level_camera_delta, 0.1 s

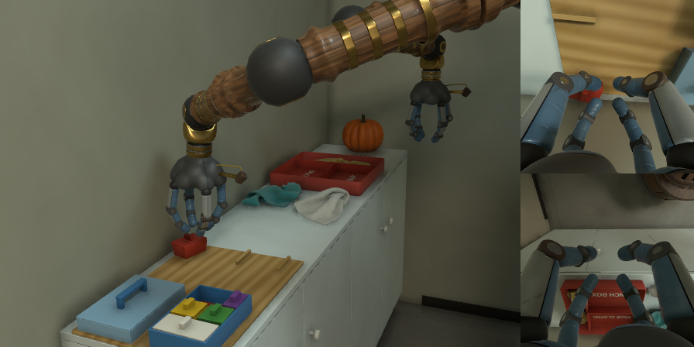R 528 444 1806, 0 100 0, -94 0 -33, 51, tips 0 -35 179, 35 0 179, 0 35 179, -35 0 179. L -175 518 1289, -11 99 5, 41 9 -91, 32, tips 0 26 179, 26 0 178, 0 -26 179, -26 0 178. Base. Camera 1391, -1 29 96, 100 4 0

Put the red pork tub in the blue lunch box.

R500500500500500500501t500500500i500500500m500501500r500500500 L489503532500505501501t500500501i500500500m500499500r500500500 B500500500
